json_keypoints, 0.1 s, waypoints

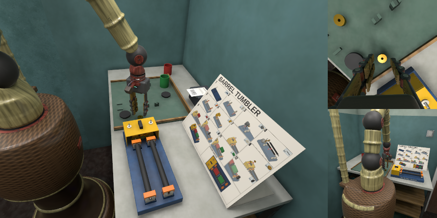R 488 78 64, 0 0 -100, 87 -50 0, 41. Base. Camera 461 -590 604, 17 77 -62, 98 -18 4
{"arm": {"points": [487.8, 77.9, 184.0, 461.7, 93.3, 63.9, 514.6, 62.7, 64.1]}, "base": [0.0, 0.0, 0.000]}

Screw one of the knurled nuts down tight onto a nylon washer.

{"arm": {"points": [486.9, 78.2, 152.8, 460.8, 93.5, 32.7, 513.7, 63.0, 32.9]}, "base": [0.4, -0.2, 0.000]}
